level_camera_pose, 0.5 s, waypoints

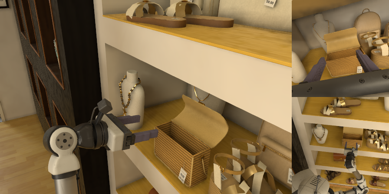R -6 353 566, 83 17 53, 54 0 -84, 80. Camera 555, 0 42 91, 100 0 0
R499588391583517553554500416080

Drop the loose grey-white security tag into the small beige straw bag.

R498588391583517553554500416080
